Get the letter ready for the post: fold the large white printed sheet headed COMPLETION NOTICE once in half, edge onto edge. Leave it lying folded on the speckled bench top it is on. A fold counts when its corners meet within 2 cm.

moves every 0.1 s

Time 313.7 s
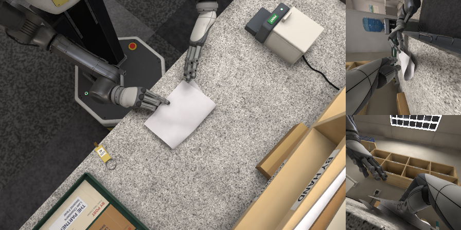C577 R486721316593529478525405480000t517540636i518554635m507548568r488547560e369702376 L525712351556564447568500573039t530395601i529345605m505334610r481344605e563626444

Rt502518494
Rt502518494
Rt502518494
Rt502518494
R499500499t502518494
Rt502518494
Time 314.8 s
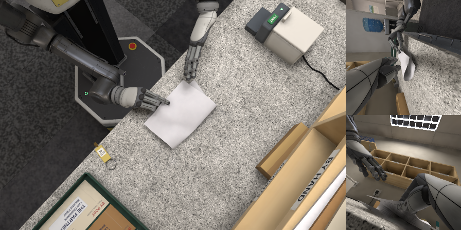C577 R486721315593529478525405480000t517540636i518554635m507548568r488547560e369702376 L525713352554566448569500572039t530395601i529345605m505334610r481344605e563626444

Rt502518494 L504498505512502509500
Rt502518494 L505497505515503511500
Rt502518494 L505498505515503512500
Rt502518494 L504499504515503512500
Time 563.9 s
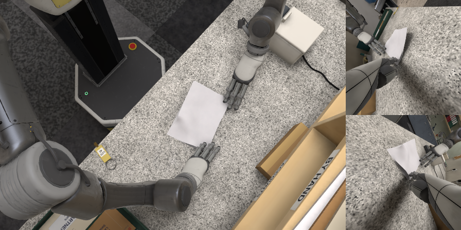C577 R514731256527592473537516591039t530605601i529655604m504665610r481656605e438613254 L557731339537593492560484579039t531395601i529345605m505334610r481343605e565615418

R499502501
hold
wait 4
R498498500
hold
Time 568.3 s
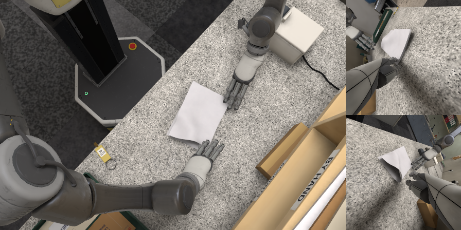C577 R514715256527592473537516591039t530605601i529655604m504665610r481656605e436599254 L557731339537593492560483579039t531395601i529345605m505334610r481343605e565615418

hold
R488486500
R477474499
R474475501501502499500e471485490
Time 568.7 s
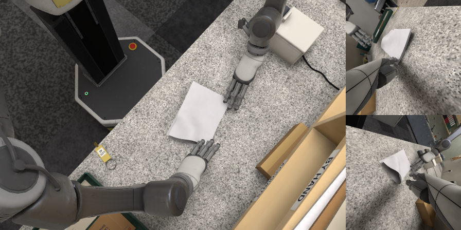C577 R509709255527592472538516591039t530605601i529655604m504665610r481656605e432594252 L557731339537593492560484579039t531395601i529345605m505334610r481343605e565615418

R478485506503505497500e468500488
R482494508506510494500e463512486
R485498511508513492500e456523485
R486499512508514491500
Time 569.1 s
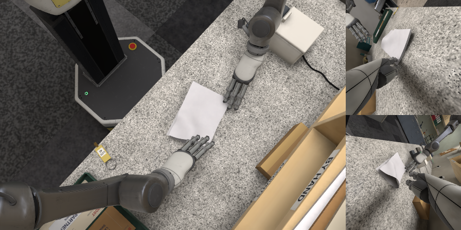C577 R502706259531592476552505585039t530605601i529655604m504665610r481656605e415597246 L557731339537593492560484579039t531395601i529345605m505334610r481343605e565615418

R485499512508515491500
R485498512508515490500
R486499513508515490500
R486500513508514490500
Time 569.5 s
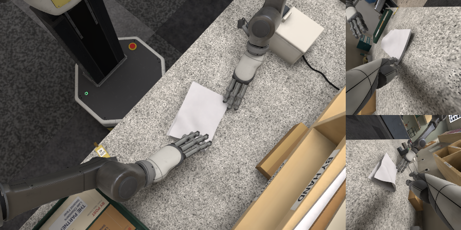C577 R497706264537590479569488571039t530605601i529655604m504665610r481656605e391614243 L557731339537593492560483579039t531395601i529345605m505334610r481343605e565615418

R487500513508514490500
R487500513507515490500
R488500515507515490500
R488500516508515490500
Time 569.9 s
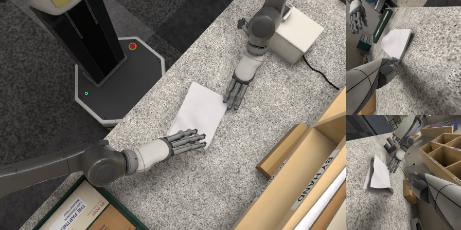C577 R492706270545587481580471553039t530605601i529655604m504665610r481656605e370638249 L557731338537593492560483579039t531395601i529345605m505334610r481343605e565615418

R489500516508515490500
R490500516507515490500
R491501517507515490500
R492501519508515490500
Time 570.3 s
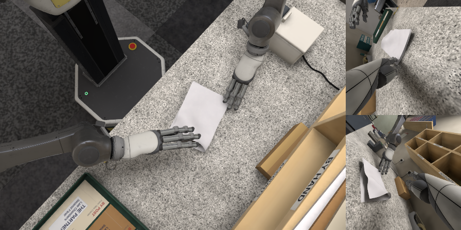C577 R487706276552583480584455530039t530605601i529655604m504665610r481656605e356662264 L557731339537593492560483579039t531395601i529345605m505334610r481343605e565615418

R493501519508515490500
R494500520507516490500
R494500521507516490500
R495501522507515490500
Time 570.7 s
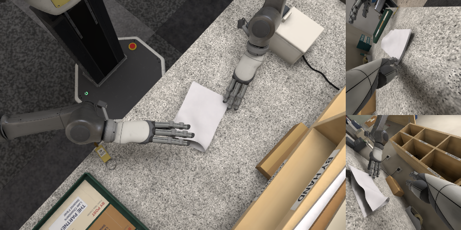C577 R485705283558578477581442505039t530605601i529655604m504665610r481656605e349684288 L557731339537593492560483579039t531395601i529345605m505334610r481343605e565615418

R496501523508515491500
R498501523508515491500
R499500524507515490500
R499500525507515491500
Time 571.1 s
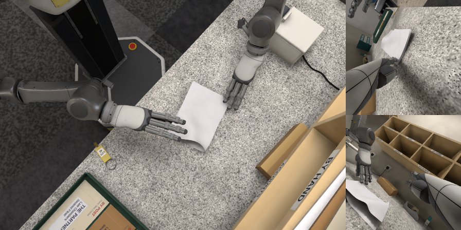C577 R484706292563573473571432481039t530605601i529655604m504665610r481656605e350701322 L557731339537593492560483579039t531395601i529345605m505334610r481343605e565615418

R500500524507514492500
R500500515504509495500
R500500506501504498500
hold
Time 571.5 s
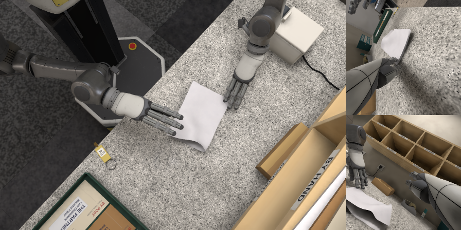C577 R484706298563571470564430470039t530605601i529655604m504665610r481656605e355705347 L557731339537593491560484579039t531395601i529345605m505334610r481343605e565615418

hold
hold
hold
Rt499497503i499498503m500499501
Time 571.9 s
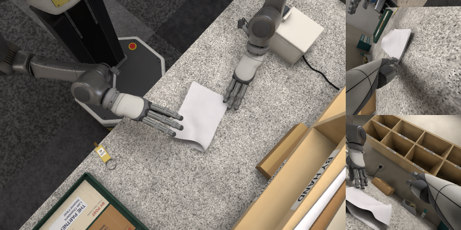C577 R484706297564571470564430470039t530605601i529655604m504665611r481656605e356705347 L557731339537593492560484579039t531395601i529345605m505334610r481343605e565615418

Rt495477520i496489512m500476518r500491509
Rt487442534i491479519m499426523r502449525
Rt482408529i490471521m501394488r506403505
Rt485411512i493471517m503418454r508407460
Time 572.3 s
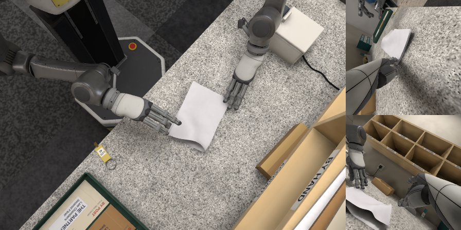C577 R484706297564571470564430470050t515531638i518628627m505565619r485573623e356705347 L557731339537593492560484579039t531395601i529345605m505334610r481343605e565615418

Ri497479510m502463450r506448443
Rt496474495r502487463
Rr500498488
Rr500499497
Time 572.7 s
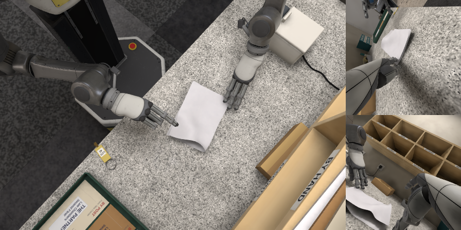C577 R484706297564571470564430470073t509490633i517612634m507547581r489543572e356705347 L557731339537593492560484579039t531395601i529345605m505334610r481343605e565615418

hold
R499503499t501506501i499491502
R500510498t501510501i499488502
R501515497501500499500t502511501i500487501
R502516497t502511500i500489500
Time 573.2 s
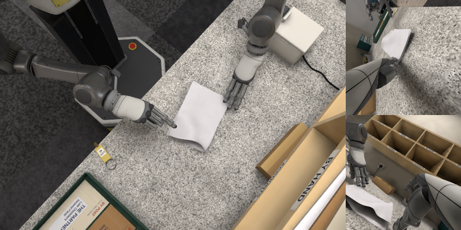C577 R484709297564571470564430470060t510498634i516602636m507547581r489543572e356705349 L557731339537593492560484579039t531395601i529345605m505334610r481343605e565615418

R502515498t502510500i500490500
R501514498500499500500t502510500i500490500
R501512498t502510500i500490500
R501511497t502510500i500491500
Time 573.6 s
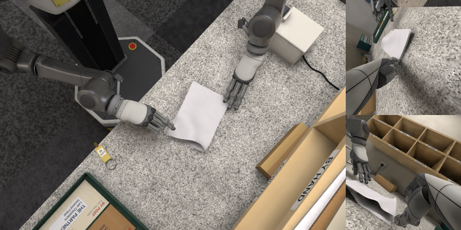C577 R486716295564571471564429470038t512513634i516586636m507547581r489543572e358705351 L557731339537593491560484579039t531395601i529345605m505334610r481343605e565615418

R502511497t501508500i500496500
R502511497t500501500i500497500
R502510498t500501500
R503509498t499497500
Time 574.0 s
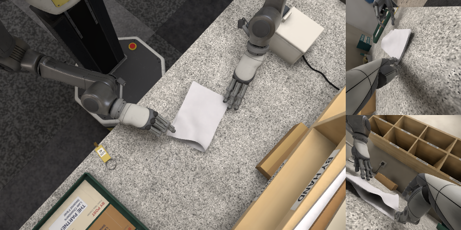C577 R487721294564571471564429470030t513519634i516581636m507547581r489543572e361706353 L557731339537593492560484579039t531395601i529345605m505334610r481343605e565615418

R503508498t500504499i500494499m500500499r500501499
R502508498t500502500i500499500
R502507498i500501500
R502506498m500500501
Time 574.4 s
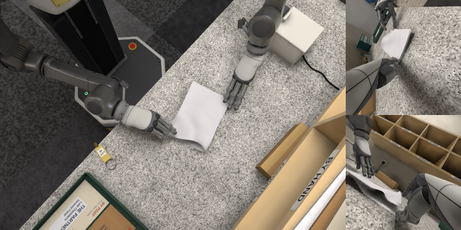C577 R489724293564571471564429470027t514520634i516580636m507547580r489544571e363707354 L557731339537593492560484579039t531395601i529345605m505334610r481343605e565615418

R502504498
hold
R499500500
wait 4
R499500500
hold
hold
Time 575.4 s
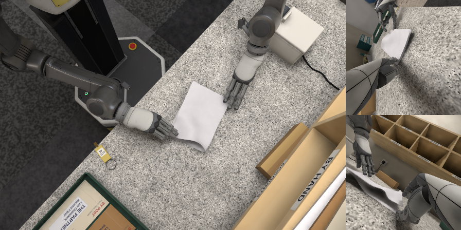C577 R489726293564571471564429470026t514521634i516581636m507547581r489544571e364707354 L557731339537593491560484579039t531395601i529345605m505334610r481343605e565615418

R501498498
R503497497
R505497497
R505498497
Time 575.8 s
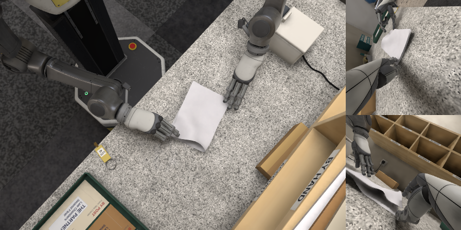C577 R491725292564571471564429470027t514521634i516581636m507547581r489544571e365707352 L557731339537593492560484579039t531395601i529345605m505334610r481343605e565615418

R505498497
R505498498
R506499498
R506499497
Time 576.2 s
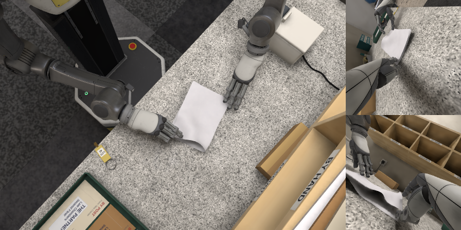C577 R494725291564571471564429470027t514521634i516581636m507547581r489544571e368708351 L557731339537593491560484579039t531395601i529345605m505334610r481343605e565615418

R506499497
R506498497
R506499497
R506499497
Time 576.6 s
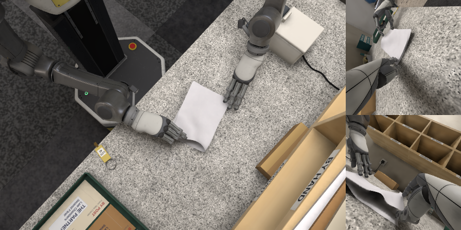C577 R496724289564571471564429470027t514521634i516581636m507547581r489544571e371709349 L557731339537593492560484579039t531395601i529345605m505334610r481343605e565615418

R504499498
hold
hold
hold
hold
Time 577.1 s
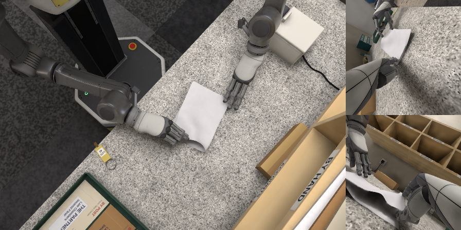C577 R498724289564571471564429470027t514521634i516581636m507547581r489544571e372709348 L557731339537593491560484579039t531395601i529345605m505334610r481343605e565615418

Re500500497
Re497500490
Re495500484
Re493499480
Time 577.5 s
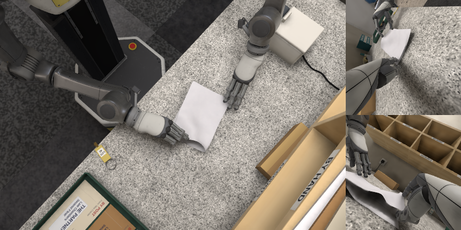C577 R498724289564571471564430470027t514521634i516581636m507547581r489544571e370709345 L557731339537593491560484579039t531395601i529345605m505334610r481343605e565615418

Re493498477
Re491497472
Re489496465
R499500500e488493454
